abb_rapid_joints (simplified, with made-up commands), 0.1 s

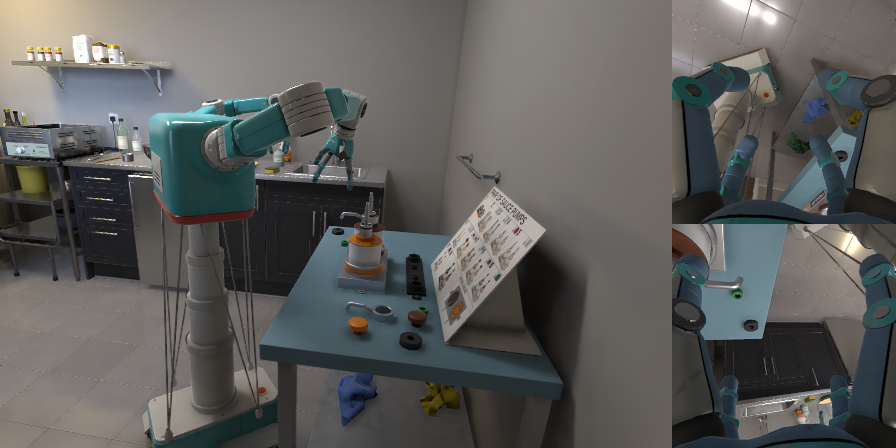R joints 89 103 -74 127 -51 75 115, 318 -308 299, -1 39 -92, -29 88 37, 126, tips 0 -73 123, 72 0 123, 0 72 123, -72 0 123. L joints 78 82 -60 102 -78 99 68, 436 385 282, 0 0 -100, 88 48 0, 70, tips 0 42 123, 41 0 123, 0 -41 123, -42 0 123. Torso joints 511. Base. Camera -278 -1303 500, 50 81 -29, 86 -52 4
T_ROB_R: MoveAbsJ [89.1,103.2,-73.6,127.4,-51.1,75.0,114.8], v10, fine, tool0;
T_ROB_R: g_MoveTo 126.1;
T_ROB_R: Set_thumb [0.0,-72.6,123.2];
T_ROB_R: Set_index [72.5,0.0,123.2];
T_ROB_R: Set_middle [0.0,72.4,123.3];
T_ROB_R: Set_ring [-72.4,0.0,123.3];
T_ROB_L: MoveAbsJ [77.9,81.9,-59.7,102.2,-77.5,99.2,68.1], v10, fine, tool0;
T_ROB_L: g_MoveTo 69.7;
T_ROB_L: Set_thumb [0.0,41.6,122.8];
T_ROB_L: Set_index [41.2,0.0,122.7];
T_ROB_L: Set_middle [0.0,-41.5,122.9];
T_ROB_L: Set_ring [-41.7,0.0,122.9];
Set_torso [510.6];
Set_base [0.0,0.0,0.0];

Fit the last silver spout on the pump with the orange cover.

T_ROB_R: MoveAbsJ [90.0,103.3,-73.2,126.7,-58.1,83.4,123.1], v300, fine, tool0;
T_ROB_R: Set_thumb [0.0,-72.5,123.2];
T_ROB_R: Set_index [72.3,0.0,123.3];
T_ROB_R: Set_middle [0.0,72.3,123.3];
T_ROB_R: Set_ring [-72.3,0.0,123.3];
T_ROB_L: Set_thumb [0.0,41.3,122.8];
T_ROB_L: Set_index [41.5,0.0,122.8];
T_ROB_L: Set_middle [0.0,-41.8,122.9];
T_ROB_L: Set_ring [-41.6,0.0,123.0];
